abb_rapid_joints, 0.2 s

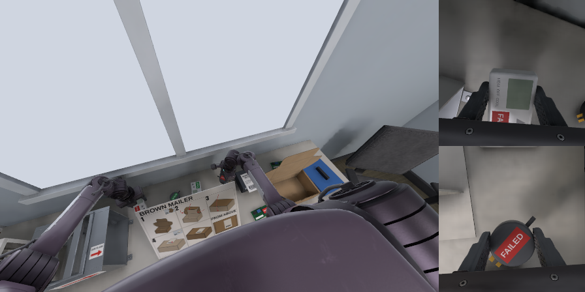R joints 10 6 5 66 -51 -68 -42, 469 -197 71, 2 21 -98, 100 -8 0, 56. L joints 39 31 -57 50 -57 -32 97, 519 277 71, 5 1 -100, 17 -98 0, 57. Torso joints 932. Base. Camera 127 -28 876, 57 -24 -79, -38 -92 0
T_ROB_R: MoveAbsJ [9.8,5.7,5.3,65.6,-51.3,-68.3,-42.3], vmax, fine, tool0;
T_ROB_R: g_MoveTo 55.5;
T_ROB_L: MoveAbsJ [39.2,30.5,-56.6,50.4,-57.4,-32.2,96.5], vmax, fine, tool0;
T_ROB_L: g_MoveTo 57.0;
Set_torso [931.7];
Set_base [0.0,0.0,0.0];

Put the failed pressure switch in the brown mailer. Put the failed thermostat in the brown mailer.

T_ROB_R: MoveAbsJ [9.7,5.5,5.4,65.9,-51.5,-68.5,-42.1], vmax, fine, tool0;
T_ROB_R: g_MoveTo 45.9;
T_ROB_L: MoveAbsJ [39.1,30.6,-56.5,50.5,-57.4,-32.2,96.6], vmax, fine, tool0;
T_ROB_L: g_MoveTo 47.5;
Set_base [-0.1,0.0,0.0];
